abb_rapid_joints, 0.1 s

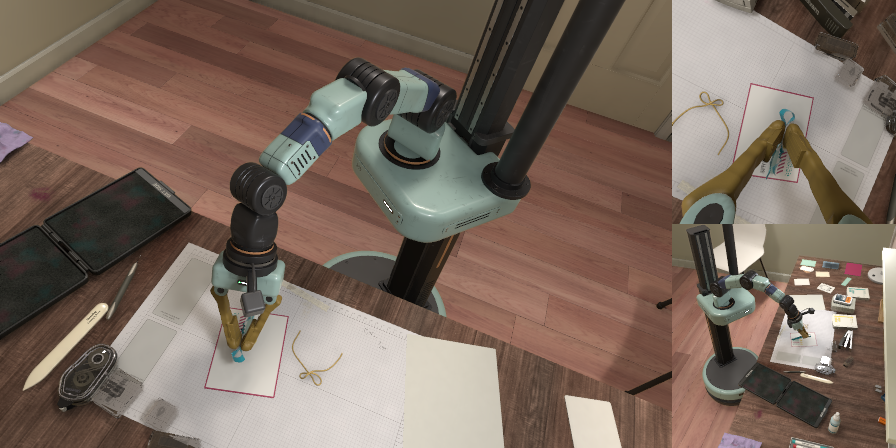R joints -22 52 59 18 49 -42, 477 221 43, 24 34 -91, 82 -58 0, 1. Torso joints 573. Camera 589 541 700, -38 -52 -76, -88 46 12
MoveAbsJ [-21.6,52.5,59.1,17.8,48.6,-42.5], vmax, fine, tool0;
g_MoveTo 0.8;
Set_torso [573.2];

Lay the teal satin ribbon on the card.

MoveAbsJ [-23.3,56.4,54.9,17.2,47.9,-40.7], vmax, fine, tool0;
g_MoveTo 0.0;
